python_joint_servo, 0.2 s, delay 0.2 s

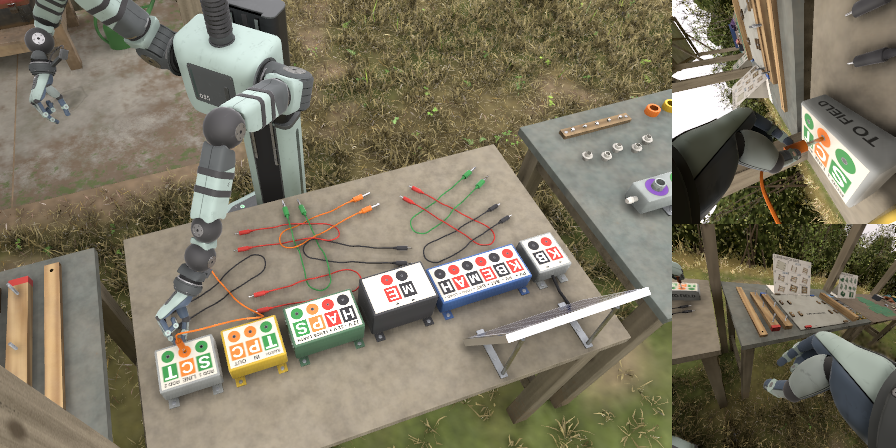R joints 157 16 -73 126 -72 -21 -21, 351 -370 253, 6 54 -84, 99 -11 0, 14, tips 12 21 105, 13 58 105, 5 36 63, -9 34 56. L joints 115 -2 -8 76 -8 19 -59, 714 241 109, 54 51 -67, -68 73 0, 1, tips 13 -29 104, 13 -49 105, 6 -38 53, -9 -36 47. Torso joints 715. Base. Camera 993 780 1238, -53 -25 -81, -43 90 0
right.servo_j([2.747, 0.274, -1.270, 2.208, -1.260, -0.362, -0.358])
right.gripper.move(0.014)
right.move_thumb(0.012, 0.021, 0.105)
right.move_index(0.013, 0.058, 0.105)
right.move_middle(0.005, 0.036, 0.063)
right.move_ring(-0.009, 0.034, 0.056)
left.servo_j([2.012, -0.040, -0.137, 1.333, -0.137, 0.331, -1.028])
left.gripper.move(0.001)
left.move_thumb(0.013, -0.029, 0.104)
left.move_index(0.013, -0.049, 0.105)
left.move_middle(0.006, -0.038, 0.053)
left.move_ring(-0.009, -0.036, 0.047)
torso.move(0.715)
base.move(0.000, 0.000, 0.000)

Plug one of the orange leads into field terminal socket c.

right.move_ring(-0.009, 0.034, 0.055)
left.servo_j([1.997, -0.039, -0.137, 1.325, -0.137, 0.338, -1.028])
left.gripper.move(0.000)
left.move_thumb(0.015, -0.052, 0.094)
left.move_index(0.018, -0.025, 0.093)
